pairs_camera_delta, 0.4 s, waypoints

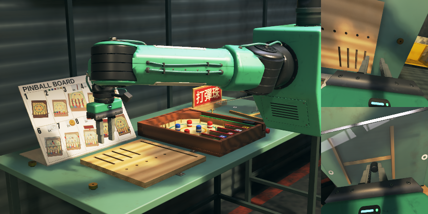R 468 -43 2097, 3 97 24, -82 16 -55, 21. L -174 99 1402, 2 97 23, -68 18 -71, 32. Base. Camera 519, -2 -97 -23

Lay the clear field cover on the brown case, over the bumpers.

R: position x=-99 y=-26 z=-90 rotation rx=-0.1 ry=+0.7 rz=+0.1 grip=-21 | L: position x=+0 y=+1 z=+0 rotation rx=+0.3 ry=-0.3 rz=+0.4 | base forward=+0 left=+0 turn_left=-0.1
